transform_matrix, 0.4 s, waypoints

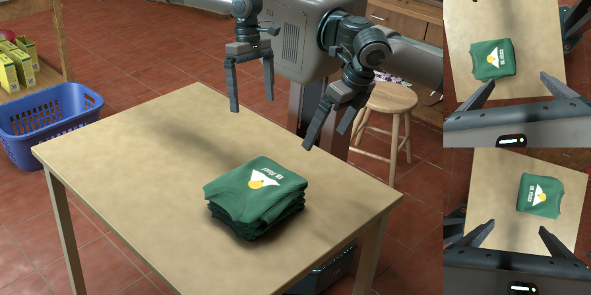R 434 195 222, 10 26 -96, 99 4 11, 125. L 412 435 221, 12 -26 -96, -99 -4 -11, 128. Base. Camera 1310 1101 936, -53 -63 -57, -77 64 1
right matrix: -0.068 0.993 0.098 0.434 0.965 0.040 0.261 0.195 0.255 0.112 -0.960 0.222; gripper: 0.125
left matrix: 0.008 -0.993 0.118 0.412 -0.966 -0.038 -0.258 0.435 0.260 -0.112 -0.959 0.221; gripper: 0.128
base: 0.000 0.000 0.000

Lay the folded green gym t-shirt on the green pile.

right matrix: -0.059 0.997 0.057 0.437 0.980 0.047 0.194 0.110 0.191 0.067 -0.979 0.236; gripper: 0.128
left matrix: 0.026 -0.996 0.080 0.394 -0.975 -0.043 -0.216 0.441 0.219 -0.073 -0.973 0.236
